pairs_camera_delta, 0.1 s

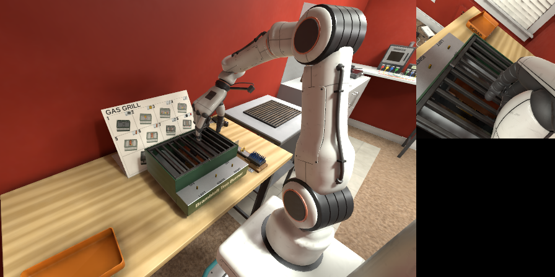R 3 -23 815, -5 81 58, -75 36 -56, 61, tips 21 9 177, 22 122 178, 9 62 105, -14 57 94, -30 55 84. Base. Camera 1401, 7 -82 -57

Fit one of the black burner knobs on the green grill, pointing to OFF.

position x=+9 y=-29 z=+21 rotation rx=+1.5 ry=+3.3 rz=+3.1 grip=-15 thumb thumb_x=+0 thumb_y=+11 thumb_z=+0 index index_x=+0 index_y=-12 index_z=+0 middle middle_x=+0 middle_y=+0 middle_z=+0 ring ring_x=+0 ring_y=+0 ring_z=+0 little little_x=+0 little_y=+0 little_z=+0 | base forward=+0 left=+0 turn_left=+0.0
